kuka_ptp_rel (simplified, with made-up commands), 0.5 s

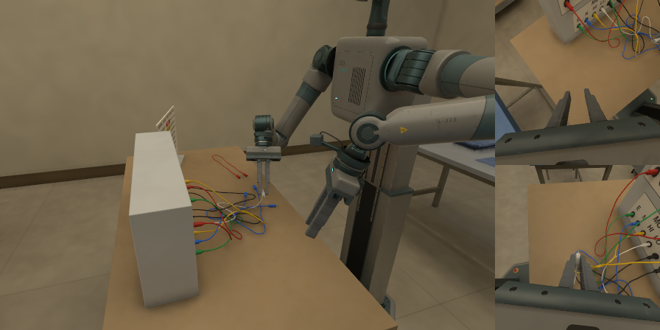R joints 22 17 -43 122 40 -90 -10, 469 41 141, 18 53 -83, 94 -33 0, 12. L joints 106 82 -122 125 77 -56 16, 496 413 245, 29 -18 -94, -50 -86 0, 34. Torso joints 905. Base. Camera 826 902 646, -30 -87 -40, -95 32 1

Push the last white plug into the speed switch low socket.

R: PTP_REL {A1 -0.60, A2 -3.71, A3 3.80, A4 2.32, A5 -12.03, A6 -6.65, A7 14.40}
R: GRIP(0.4)
